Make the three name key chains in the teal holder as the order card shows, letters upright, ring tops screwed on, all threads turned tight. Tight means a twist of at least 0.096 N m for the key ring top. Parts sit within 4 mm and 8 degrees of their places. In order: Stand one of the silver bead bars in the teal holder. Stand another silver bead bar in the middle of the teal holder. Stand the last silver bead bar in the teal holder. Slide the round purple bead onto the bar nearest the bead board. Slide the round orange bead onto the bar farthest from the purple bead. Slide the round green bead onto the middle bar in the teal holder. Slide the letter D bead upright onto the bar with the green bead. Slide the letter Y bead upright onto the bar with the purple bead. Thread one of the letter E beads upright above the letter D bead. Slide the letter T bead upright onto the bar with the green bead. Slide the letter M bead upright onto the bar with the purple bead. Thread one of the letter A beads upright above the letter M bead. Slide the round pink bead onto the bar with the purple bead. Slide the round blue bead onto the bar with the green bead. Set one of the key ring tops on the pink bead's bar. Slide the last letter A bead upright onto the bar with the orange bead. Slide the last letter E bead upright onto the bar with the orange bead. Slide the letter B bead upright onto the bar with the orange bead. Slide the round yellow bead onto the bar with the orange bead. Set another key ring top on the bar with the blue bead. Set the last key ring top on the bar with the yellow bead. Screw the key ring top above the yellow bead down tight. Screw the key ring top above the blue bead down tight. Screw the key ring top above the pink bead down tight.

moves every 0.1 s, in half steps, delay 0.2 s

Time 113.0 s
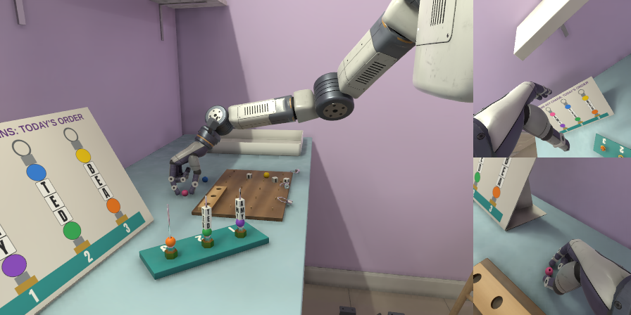C515 R461589490502594466400500494011t515528624i515565625m506543574r490540566l479539559e561526490 L445469412500600500598500479096t515512623i521394624m504394625r487393622l472396602e485452331

Rt500503500i501495500
Rt500503500
R500498500i501496498
R500488500t501507498i501492497m500500497r500500498l500501498
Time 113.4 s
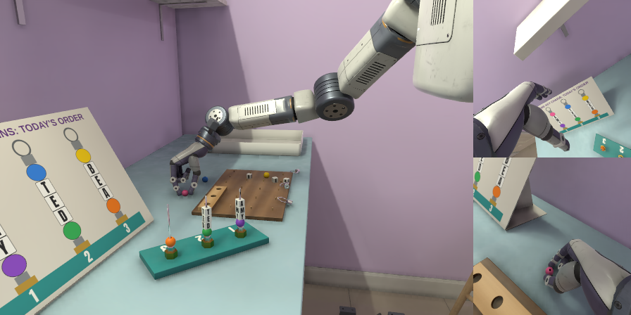C515 R461589490502594466400500494007t515530624i516561626m506543574r490540566l479539559e561527490 L445469412500600500598500479096t515512623i521394624m504394625r487393622l472396602e485452331

R501474497t501510497i501490497r500500497l501500497
R507464489501498502500m500500497r500500497l501500497
R516460473501494502500t501510497i501490497m500500497r500500497l501500498
R527456450500492500500t501510497m500500497r500500497l500500498
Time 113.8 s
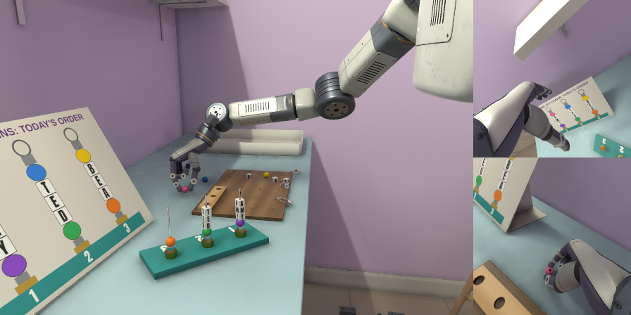C515 R462585490502594466400500494005t515531624i516559625m506544572r490540564l479539557e562526491 L445469412500600500598500479096t515512623i521394624m504394625r487393622l472396602e485452331

R536454434499492498500t501511497i502489496m500500497r500500497l500500498e546490526
R541454426500492500500m500500497r500500497l500500498
R544456420498490501500m500500497r500500497l500501498
R547460417497490499500m500500497l500501498
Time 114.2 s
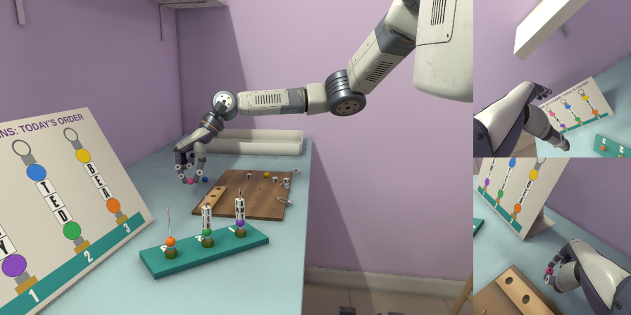C515 R468576478504594467401500489005t515531624i516559625m507544568r490540560l479539555e570525495 L445469412500600500598500479096t515512623i521394624m504394625r487393622l472396602e485452331

R546462415497492499500
R546462415500492500500m500500497r500501499l500501498
R546464415500492500500
R546466415497492499500
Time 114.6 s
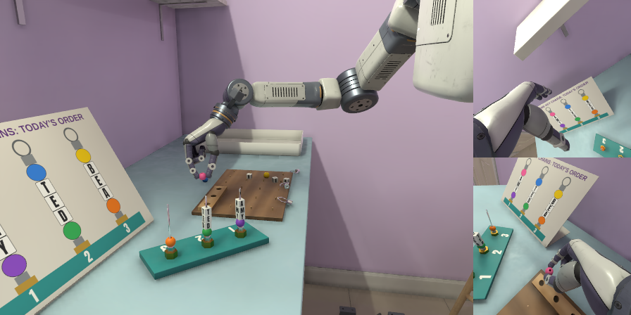C515 R478567460505594466401500483005t515531624i516559625m507544565r491540558l479540552e579523499 L445469412500600500598500479096t515512623i521394624m504394625r487393622l472396602e485452331

R546468415497490499500m500501499r499501499l500501500
R548470415500490500500
R548474415500490500500
R543480419499492498500i501490497r500502499
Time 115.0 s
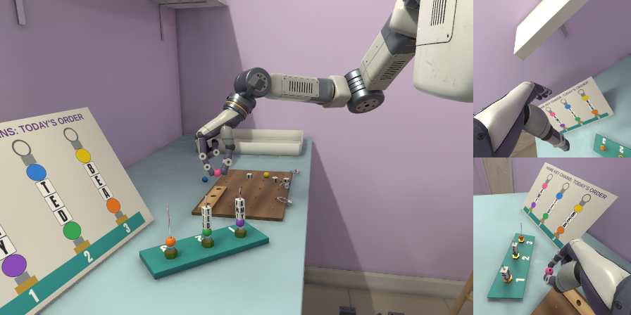C515 R488560442508594467403500476005t515531624i516559625m507545563r490541557l478542551e582524499 L445469412500600500598500479096t515512623i521394624m504394625r487393622l472396602e485452331

R539486426499492498500
R531496444500492500500
R519506465498494501500
R508506482
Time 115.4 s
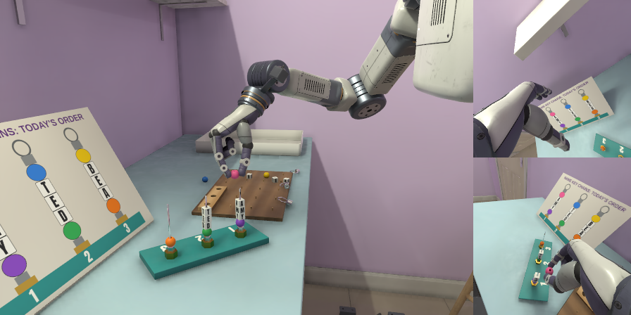C515 R498556425510594468404500471006t515532624i516559625m507545562r490543556l478542551e582527496 L445469412500600500598500479096t515512623i521394624m504394625r487393622l472396602e485452331

hold
hold
hold
hold
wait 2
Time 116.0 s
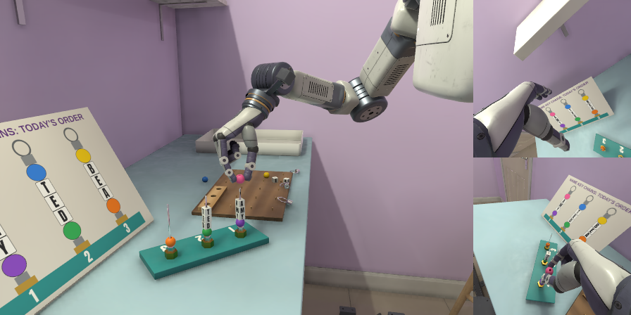C515 R499557422510594467405499469006t515532624i516559625m507545562r490543556l478542551e582529495 L445469412500600500598500479096t515512623i521394624m504394625r487393622l472396602e485452331

R500506500501500497500
R499510498501500496500
R499514498
R500516500
R500518500
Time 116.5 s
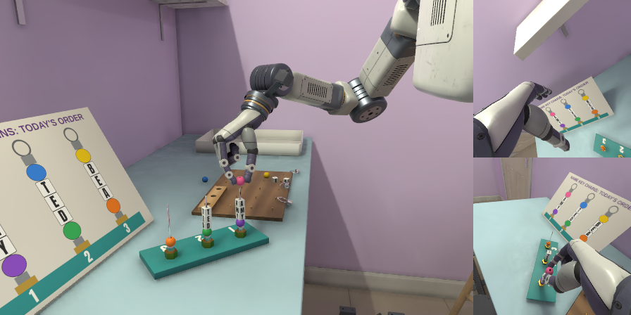C515 R499558422512594467405501469006t515532624i516559625m507545562r490543556l478542551e582529494 L445469412500600500598500479096t515512623i521394624m504394625r487393622l472396602e485452331

R500520500
R500522500
R500524500t501508498i501492498
R500518500t500503499i500497499
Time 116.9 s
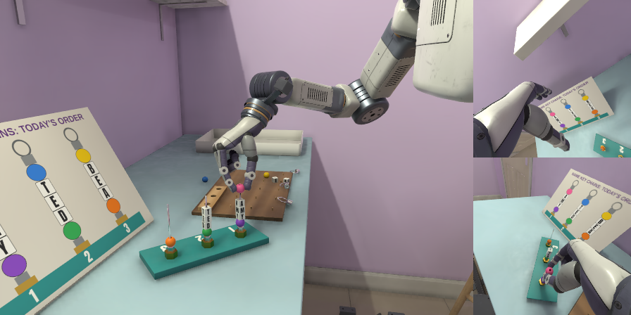C515 R499561422512594467405501469006t515532624i516559625m507545562r490543556l478542551e583530494 L445469412500600500598500479096t515512623i521394624m504394625r487393622l472396602e485452331

Rt500499500i500501500
Rt500497500i500503500
Rt500495500i500505500
Rt500492500i499509499m500499505r500498504l501498502
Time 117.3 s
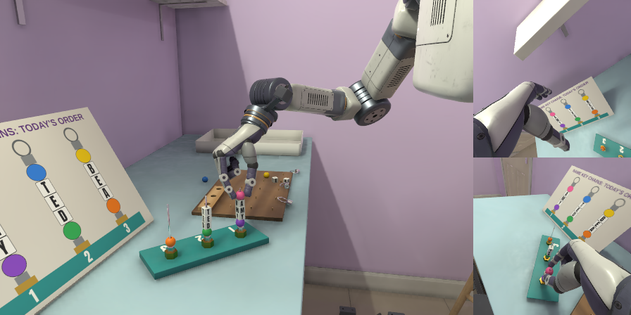C515 R499565422512594467405501469008t515530624i515561626m507545562r490543556l478542551e584531493 L445469412500600500598500479096t515512623i521394624m504394625r487393622l472396602e485452331

Rt500496500i499507500m500499504r500499504l500499503
Ri500504500m500499508r500498507l500498505
R499498503i500500501m499500506l500499503
R495488521500502500500i500499500m500500502r500500503
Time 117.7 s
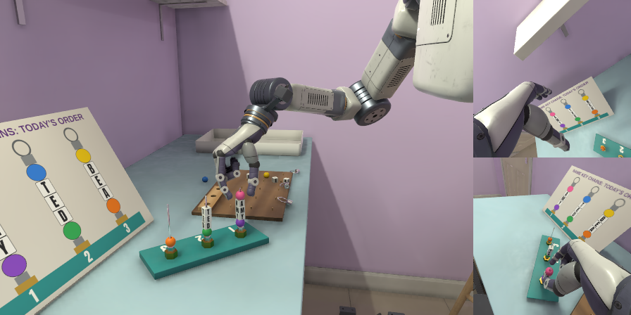C515 R499565422512594467405501469018t515524624i515569625m507544566r490541560l478541554e584531493 L445469412500600500598500479096t515512623i521394624m504394625r487393622l472396602e485452331

R488478545500504500500m500500502r500500502l500500502
R480482573500506500500m500500502r500500502
R475496594500508500500m500500503
R473506608500508500500r500500501l501500502
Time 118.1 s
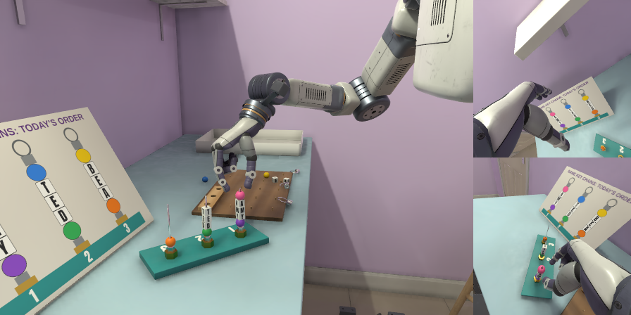C515 R498562428511594467404501471017t515524624i515569626m507543571r490541564l478540557e584528495 L445469412500600500598500479096t515512623i521394624m504394625r487393622l472396602e485452331

R474510609500508500500m500500502r500500501
R471514608500508500500
R472516606501506502500
R471518608501508502500
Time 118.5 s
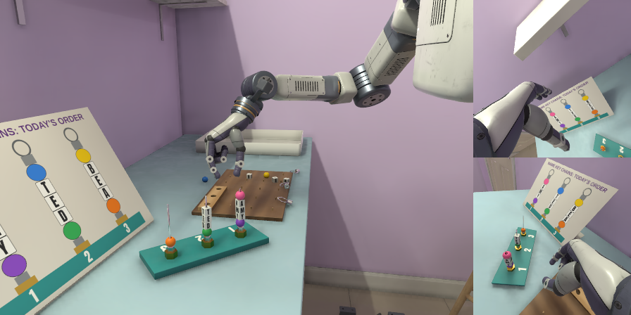C515 R492563448510594466403501476017t515524624i515569626m507543574r490540566l479540559e587520502 L445469412500600500598500479096t515512623i521394624m504394625r487393622l472396602e485452331

R473520608500508500500
R473522608500508500500
R473524608502508499500
R474526605502506499500
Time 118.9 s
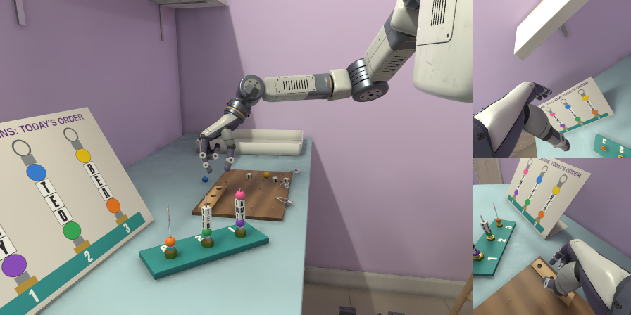C515 R485567474507594466402501482017t515524624i515569626m507543574r490540566l479540559e587517505 L445469412500600500598500479096t515512623i521394624m504394625r487393622l472396602e485452331

R474524605503506501500
R474528603503508501500
R472530606503508501500
R473532601500508500500
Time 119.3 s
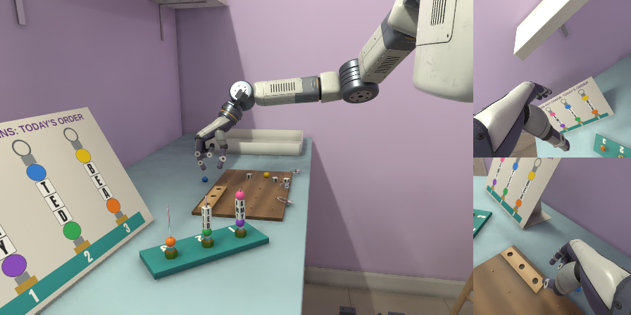C515 R480573497505594466401501487017t515524624i515569626m507543574r490540566l479540559e581518504 L445469412500600500598500479096t515512623i521394624m504394625r487393622l472396602e485452331

R476534592500508500500
R482534568502508499500
R488532543504506501500
R495520521
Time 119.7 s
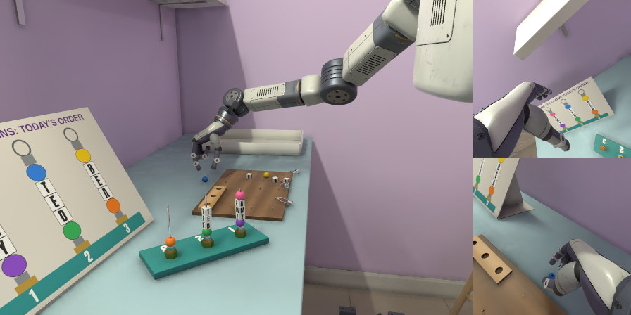C515 R474580518503594465400500492017t515524624i515569626m507543574r490540566l479540559e567518500 L445469412500600500598500479096t515512623i521394624m504394625r487393622l472396602e485452331

R498506507502502499500
hold
hold
hold
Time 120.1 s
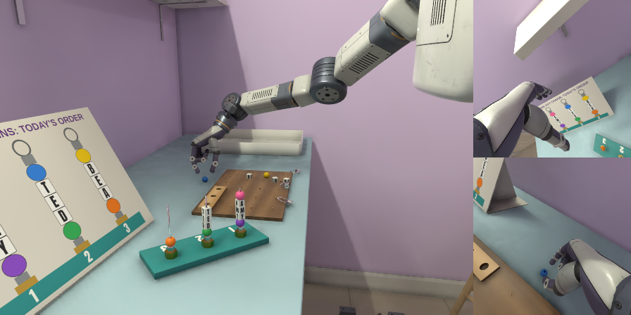C515 R473583522502594466400500495017t515524624i515569626m507543574r490540566l479540559e560517497 L445469412500600500598500479096t515512623i521394624m504394625r487393622l472396602e485452331

hold
hold
R501514496
R501526491498500501500
R500528489
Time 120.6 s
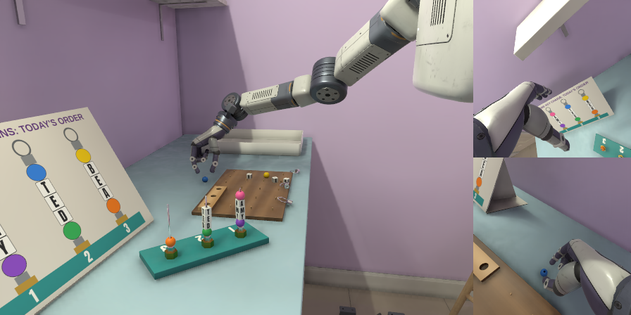C515 R473583522502594466400501495017t515524624i515569626m507543574r490540566l479540559e560517497 L445469412500600500598500479096t515512623i521394624m504394625r487393622l472396602e485452331

R499522492t500504500i500495500
R501514496
R501506497t500504500i500494500
Rt500503500i500494500
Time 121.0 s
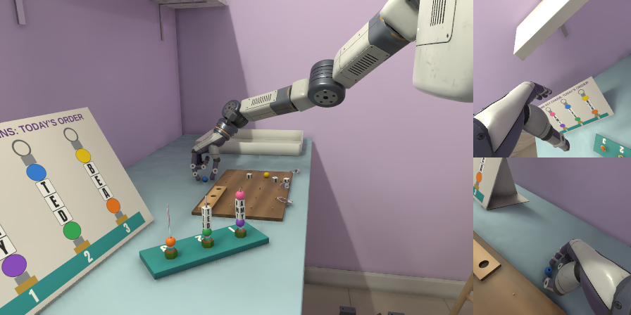C515 R473589520502594465400500495014t515526624i515567626m507543574r490540566l479540559e558518495 L445469412500600500598500479096t515512623i521394624m504394625r487393622l472396602e485452331

Rt500503500i501494500
Rt500503500i501494500
Rt500501500i500497499
R500498500t501505499i501494498m500500499r500500499l500500499
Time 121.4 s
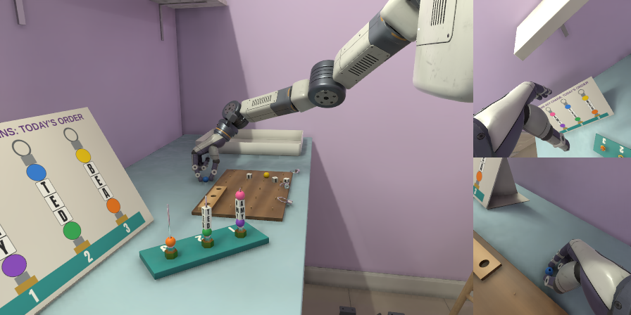C515 R473589520502594465400500495008t515529624i516561626m507543574r490540566l479540559e558519495 L445469412500600500598500479096t515512623i521394624m504394625r487393622l472396602e485452331

R500488500t501510497i502490496m500500497r500500497l500500497
R499474498t501512496i502490496
R502466482501498502500t501512497i502489497m500500497r500500497l501500497
R505462460501494502500i501489497m500500497r500500497l501501498
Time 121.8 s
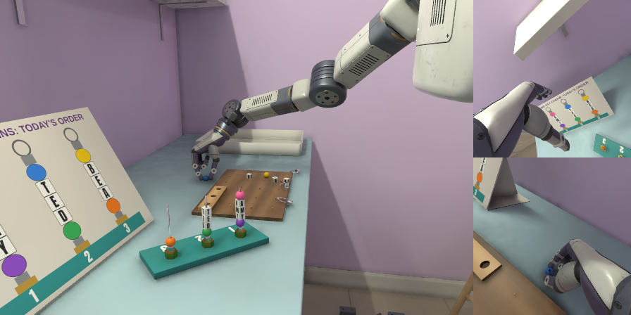C515 R473588520502594466400500495006t515530624i516559625m507543573r490540565l479540558e559519496 L445469412500600500598500479096t515512623i521394624m504394625r487393622l472396602e485452331

R506460434500492500500m500500497r500500497l501501498
R507460414497492499500m500500497r500500497l500500498
R510462403498494501500e551498518
R511464400500494500500i502489496m500500497r500501497l500500498
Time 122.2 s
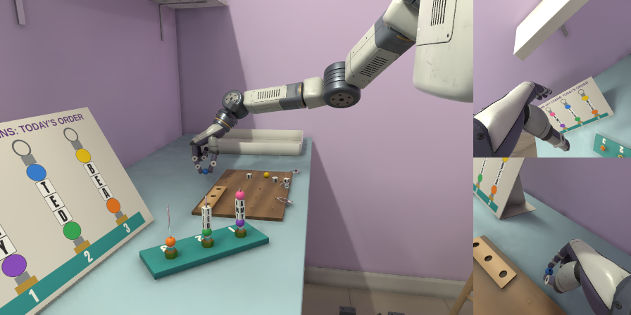C515 R474579509503594466400500491006t515531624i516559626m507544569r490540561l479540555e569520499 L445469412500600500598500479096t515512623i521394624m504394625r487393622l472396602e485452331

R509466397498492501500
R509468397498492501500m500500497l500501498
R510468399497494499500m500500497r499501498
R509470397497494499500
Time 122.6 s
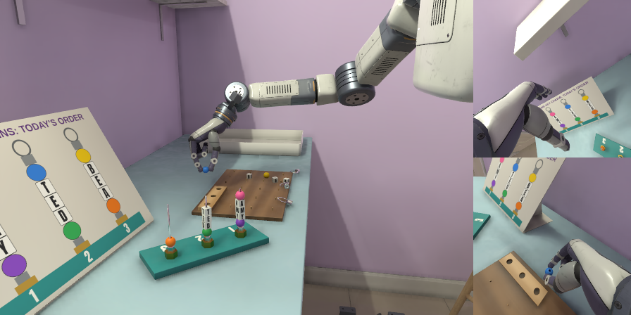C515 R476572490504594466401500486006t515530624i516558626m507544566r490541558l479540552e578519502 L445469412500600500598500479096t515512623i521394624m504394625r487393622l472396602e485452331

R509472397500494500500
R508472397500494500500m500501499r500502499l500501500
R509472395498492501500
R509474397498492501500
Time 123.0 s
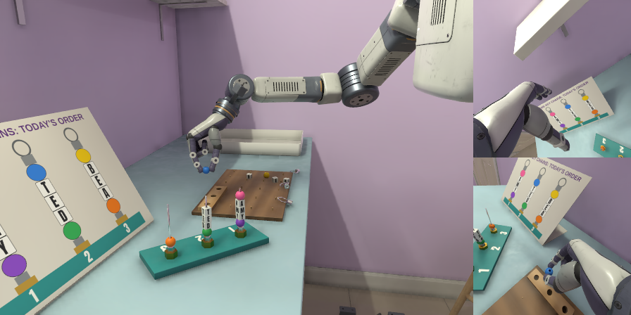C515 R479565465506594467402500481006t515530624i516558625m507544563r490542556l478541551e580520502 L445469412500600500598500479096t515512623i521394624m504394625r487393622l472396602e485452331

R509476397500492500500
R509476395500494500500
R511478394499494498500
R509482397499492498500
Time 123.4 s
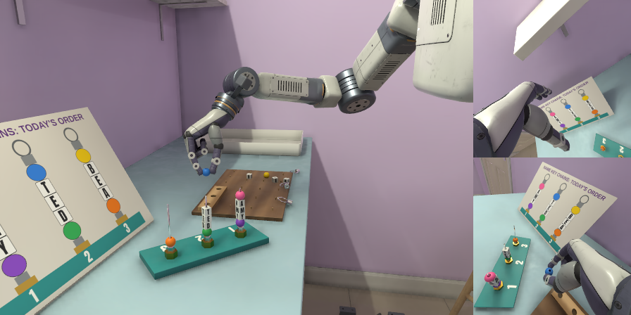C515 R481559443508594467403500476006t515530624i516558625m507545563r490543556l478542551e576524498 L445469412500600500598500479096t515512623i521394624m504394625r487393622l472396602e485452331

R509486401500492500500
R508490410500494500500
R507498431498494501500
R505506454
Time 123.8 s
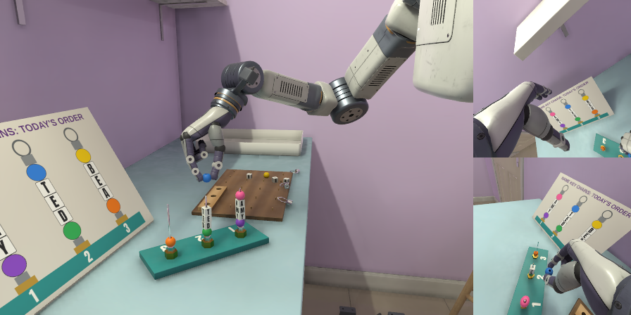C515 R483556421510594467404500471006t515530624i516558625m507545563r490543556l478542551e569529491 L445469412500600500598500479096t515512623i521394624m504394625r487393622l472396602e485452331

R503506478500498500500
hold
hold
hold
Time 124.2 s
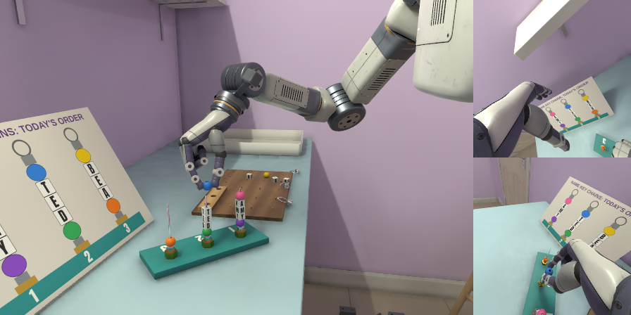C515 R484556412511594467405500469006t515530624i516558625m507545563r490543556l478542551e565533485 L445469412500600500598500479096t515512623i521394624m504394625r487393622l472396602e485452331

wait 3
R497506499497500499500
R495510498497500497500t502512497i501490497
R495514498497500497500
R496514499497500497500
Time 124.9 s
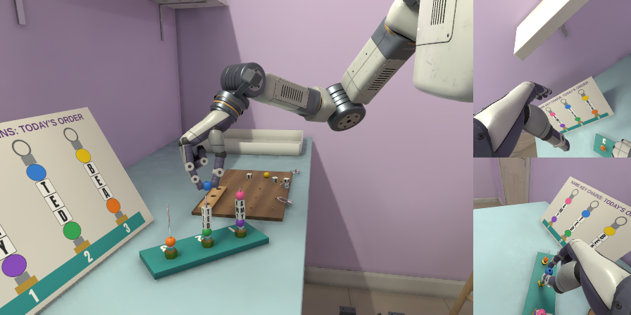C515 R484557412511594467405500469006t515530624i516558625m507545563r490543556l478542551e565533485 L445469412500600500598500479096t515512623i521394624m504394625r487393622l472396602e485452331

R498518501
R500520500
R500524500
R500526500t500508498i501491497
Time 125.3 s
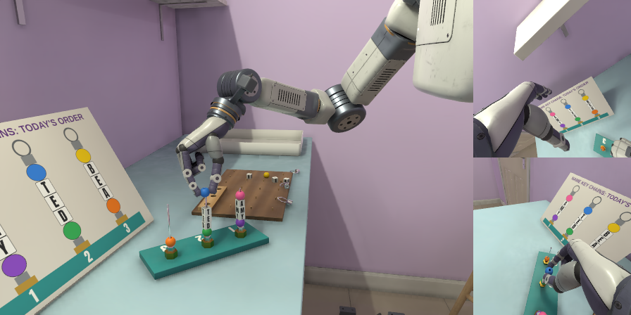C515 R483559412513593465405501469006t516531624i516559626m507545563r490543556l478542551e565533484 L445469412500600500598500479096t515512623i521394624m504394625r487393622l472396602e485452331

R500518500t500503499i500497499
R500508500t500499500i500501500
Rt500497500i500503500
Rt500495500i499505500
